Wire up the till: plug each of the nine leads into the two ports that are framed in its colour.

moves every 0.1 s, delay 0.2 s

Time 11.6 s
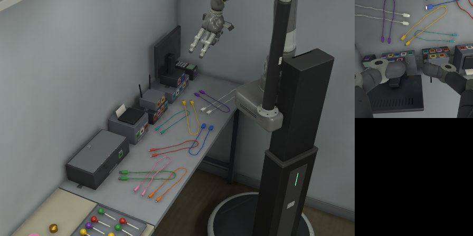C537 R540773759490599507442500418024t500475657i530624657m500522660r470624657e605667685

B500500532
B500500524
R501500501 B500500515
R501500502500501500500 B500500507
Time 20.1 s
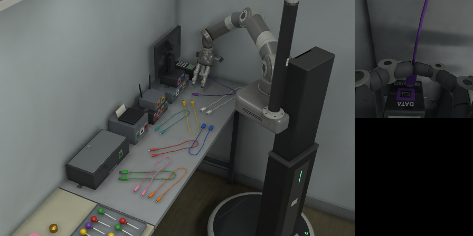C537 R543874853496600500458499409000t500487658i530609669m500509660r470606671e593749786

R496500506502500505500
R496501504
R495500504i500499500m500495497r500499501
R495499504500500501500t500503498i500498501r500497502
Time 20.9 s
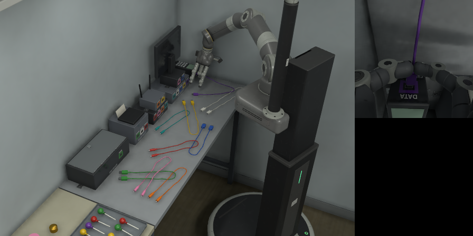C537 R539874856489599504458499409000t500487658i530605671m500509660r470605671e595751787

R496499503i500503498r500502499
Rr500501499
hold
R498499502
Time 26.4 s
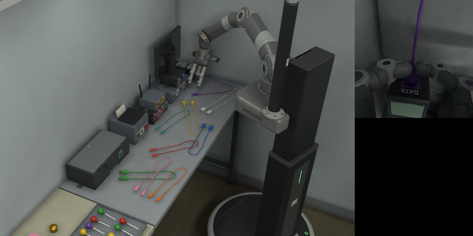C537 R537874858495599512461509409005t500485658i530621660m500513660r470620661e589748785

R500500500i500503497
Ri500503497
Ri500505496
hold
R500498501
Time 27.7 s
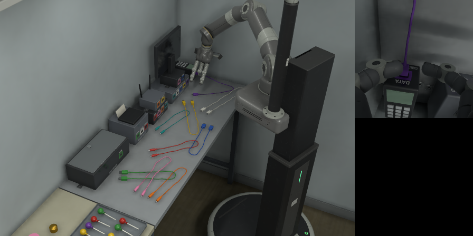C537 R540865852492599510467507406028t500471658i530623659m500522660r470624657e594738784

R494505448494482502500t500504500
R494512451494483502500
R494518458494485502500
R495518467495488501500
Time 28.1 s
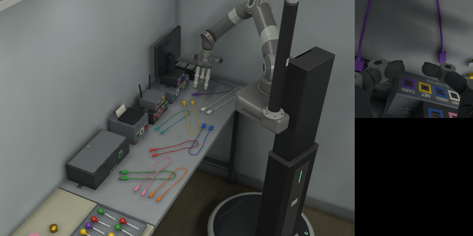C537 R537866830488599500491499400025t500474658i530623659m500522660r470624657e599730782

R497514478496492501500
R498508488
R500504496499499500500e504505502
R501501499
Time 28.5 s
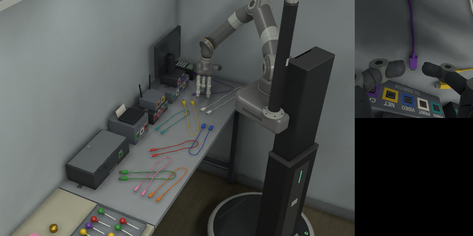C537 R535873817487599492507493401024t500475658i530623659m500522660r470624657e601733784

hold
hold
hold
hold
R499500500
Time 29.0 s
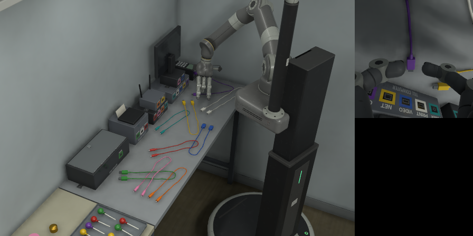C537 R535873817487599492508493401024t500475658i530623659m500522660r470624657e602734784

hold
hold
hold
R501504500t500504500i500502498m500495500
R501509501
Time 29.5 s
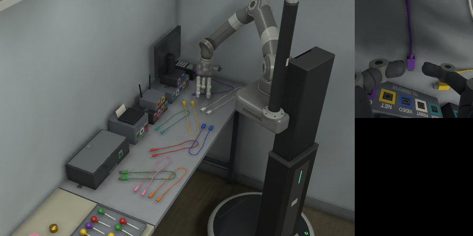C537 R535873817487599492508493401024t500475658i530623659m500522660r470624657e602734784

R500514501500499500500t500504500m500495500
R500517501t500504500m500497500
R501516500t500499499m500499499
R501512501501500500500t500501498i500501499m500496498r500498502
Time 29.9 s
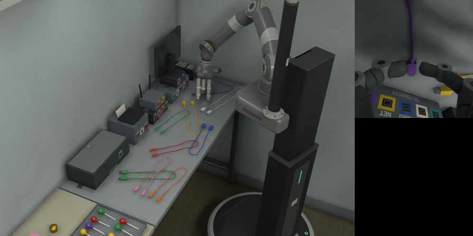C537 R535878817487599491509492401016t500479658i530622659m500517660r470624657e601737785

R500509500t500502500i500502498m500499500r500501500
R500506500t500501500m500498500r500499500
Rt500503499i500500499m500496498r500497503
Rt500501501i500504496m500501501r500502498
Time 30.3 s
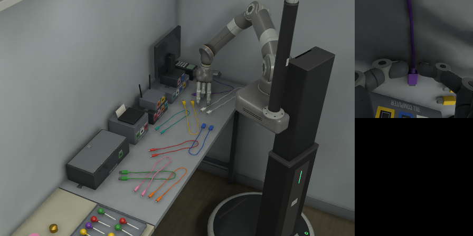C537 R535883817487599492509493401012t500480657i530621660m500515659r470625657e600741786

Rt500504501i500504496m500496501r500504496
Rt500504501
Rt500504500m500495500
Rt500504500m500495500
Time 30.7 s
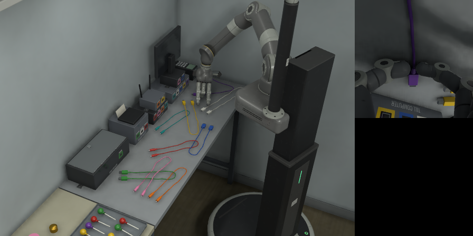C537 R535883817487599492509493401006t500483658i530620661m500513660r470622660e600741786

Rt500504500m500495500
Rt500504500m500495500r500504496
R500498499t500500499m500498499
R500493499t500502499i500503497m500495497r500503497
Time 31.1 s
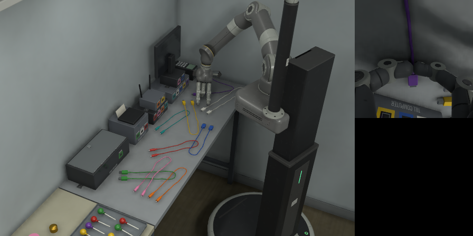C537 R535883817487599492509493401000t500487658i530620661m500508661r470620661e600741786

R499488500t500503498i500500499m500493496r500499500
R500487500i500498502m500494497r500497502
R500490500i500498501m500495497r500498502
hold
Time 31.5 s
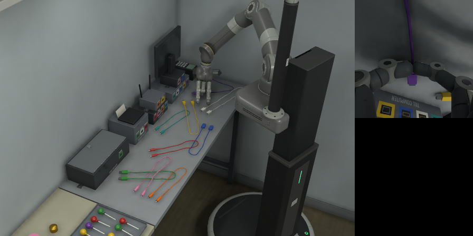C537 R535879817487599492509493401000t500487658i530617664m500507661r470616664e600739785

Rr500502498
Ri500503498
hold
R501498501500501501500i500504497
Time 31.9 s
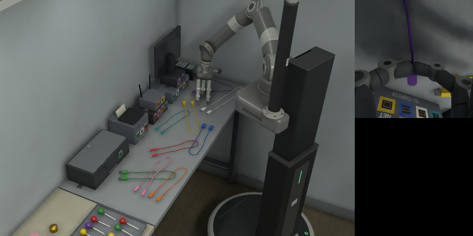C537 R535878817487599492509493401000t500487658i530611668m500507661r470612667e601737785

R501495503500504503500
R501490505501509504500
R502485507501514506500
R502484511502519507500i500499501r500505496
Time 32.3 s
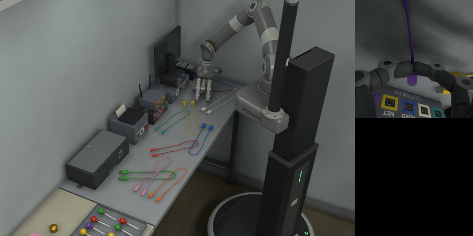C537 R535876818484598493504494400000t500487658i530615666m500507661r470609669e602737785

R502488514503523506500i500498502m500494496r500504497
R500495514503524502500t500504498
R497504513502521498500
R496508511501516497500
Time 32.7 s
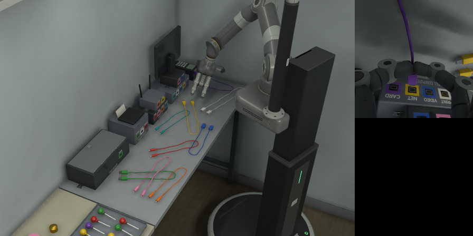C537 R536870823475597503474497403000t500487658i530614666m500507661r470609670e606730783

R497508508500511497500
R499504505500506498500m500493496
R500502501500503499500t500505497i500498501m500492495r500503498
R500500500t500504498i500497502m500493496r500501499
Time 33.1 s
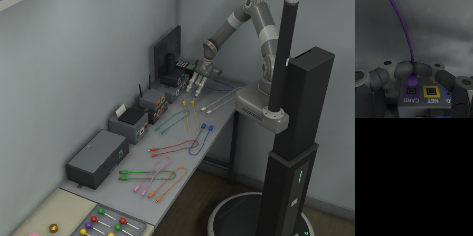C537 R535873828480598509454498411000t500487658i530613667m500508661r470609670e597729782

Rt500503498i500497502m500495497r500502498
R499500500r500504497
R498500500500499500500i500499500
R497501501t500503499i500501499r500507495
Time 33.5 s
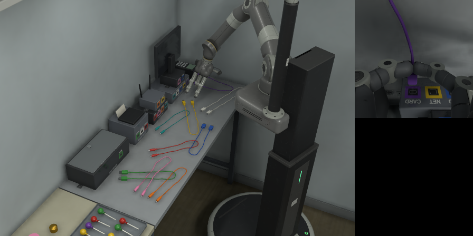C537 R535874828481598509452499412000t500487658i530610669m500508661r470607671e595729781

R495501503501499500500i500500499r500506496
R493501504i500498501
R491501505501499500500r500504497
R491501505
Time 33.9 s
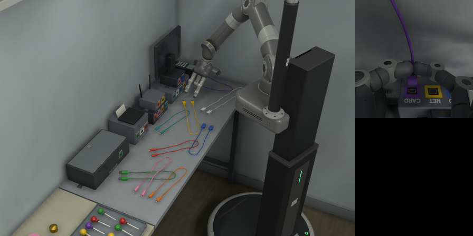C537 R533874829481598509453499412000t500487658i530609669m500508661r470612668e594730782

R492501504500499500500
R493501503
R493500503501499500500
R494499502
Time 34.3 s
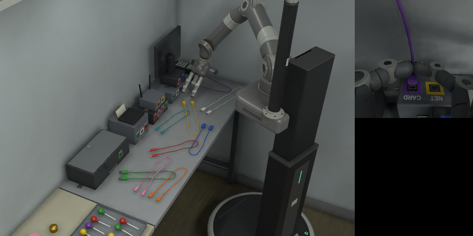C537 R529875831481598510455500411000t500487658i530607670m500508661r470614666e592732782

R496499502r500499500
R497500503
R497500502500500500500t500503498i500499500r500497502
R496499501i500497502m500494496r500493504
